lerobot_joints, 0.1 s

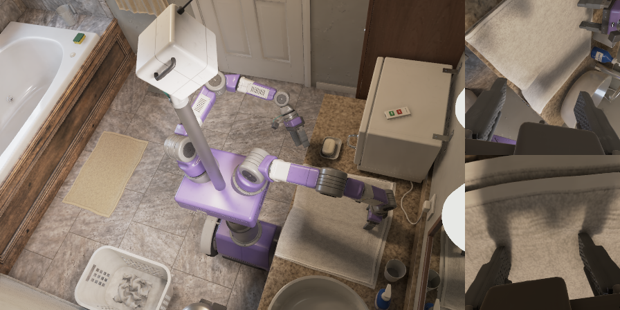R joints 104 47 29 81 -30 50 21, 65 -638 880, -1 18 -98, -100 -4 0, 80. L joints -10 77 53 89 -27 47 26, 257 -293 1068, -53 -53 -67, -40 -53 74, 80. Torso joints 330. Camera -624 -575 2567, 42 32 -85, 34 -92 -18
{"right_j1.pos": 103.8, "right_j2.pos": 46.8, "right_j3.pos": 29.1, "right_j4.pos": 81.1, "right_j5.pos": -29.6, "right_j6.pos": 49.5, "right_j7.pos": 21.4, "right_grip.pos": 85, "left_j1.pos": -9.9, "left_j2.pos": 77.1, "left_j3.pos": 53.5, "left_j4.pos": 89.3, "left_j5.pos": -27.4, "left_j6.pos": 47.2, "left_j7.pos": 25.9, "left_grip.pos": 85, "t1.pos": 330.0}

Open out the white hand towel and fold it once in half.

{"right_j1.pos": 103.5, "right_j2.pos": 47.5, "right_j3.pos": 28.9, "right_j4.pos": 80.0, "right_j5.pos": -29.7, "right_j6.pos": 49.6, "right_j7.pos": 21.2, "right_grip.pos": 85, "left_j1.pos": -10.1, "left_j2.pos": 77.2, "left_j3.pos": 53.5, "left_j4.pos": 89.0, "left_j5.pos": -27.4, "left_j6.pos": 47.3, "left_j7.pos": 25.9, "left_grip.pos": 85, "t1.pos": 329.8}
